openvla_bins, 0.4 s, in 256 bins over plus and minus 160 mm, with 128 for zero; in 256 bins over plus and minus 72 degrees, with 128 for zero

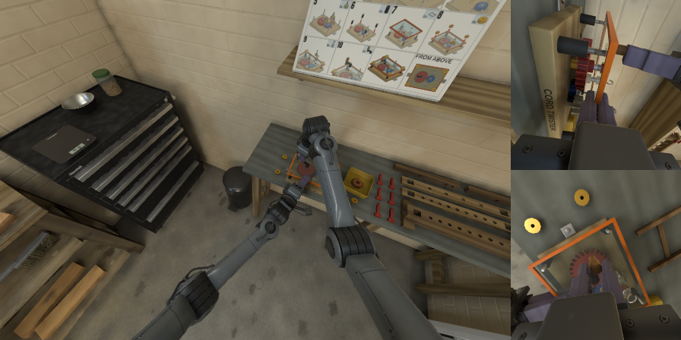R 218 -60 758, 9 39 92, 66 -71 24, 18. L 223 40 749, 65 -64 42, -1 -56 -83, 6. Base. Head 0 56. Camera 707, 0 -56 -83

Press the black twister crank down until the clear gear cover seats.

124 132 125 127 123 117 50 128 128 128 128 128 128 0 128 128 128 128 128
